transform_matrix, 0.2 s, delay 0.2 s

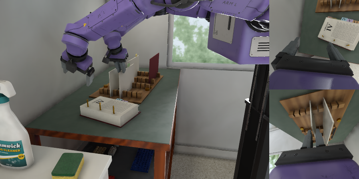R 537 -235 156, -17 -44 -88, 94 -34 -1, 15. L 688 52 209, 21 -62 -76, -87 24 -44, 94. Base. Camera 464 862 436, 1 -94 -34, -100 0 -1
right matrix: 0.295 0.941 -0.167 0.537 0.830 -0.339 -0.443 -0.235 -0.473 -0.008 -0.881 0.156; gripper: 0.015
left matrix: -0.453 -0.865 0.214 0.688 -0.750 0.240 -0.617 0.052 0.482 -0.440 -0.758 0.209; gripper: 0.094
base: 0.000 0.000 0.000

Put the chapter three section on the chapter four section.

right matrix: 0.301 0.941 -0.157 0.536 0.832 -0.339 -0.440 -0.238 -0.467 0.002 -0.884 0.125; gripper: 0.000
